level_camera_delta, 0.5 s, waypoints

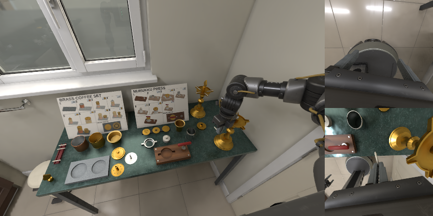R 314 594 440, 2 100 -3, 92 0 39, 4. L -298 1100 -183, 0 99 11, 0 -11 99, 110. Base. Camera 1623, 0 69 72, 100 0 0

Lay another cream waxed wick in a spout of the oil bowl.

R497500502500500500496 L500500500 B497500490
